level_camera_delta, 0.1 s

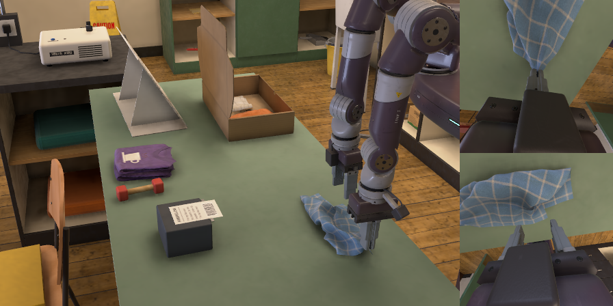R 283 740 1217, 6 100 3, -27 -1 96, 56. L 303 766 1019, 0 100 -1, 97 1 23, 2. Base. Camera 815, 0 47 89, 100 1 0

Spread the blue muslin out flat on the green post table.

R501502499499499500500 L500500500500500500498 B500500500
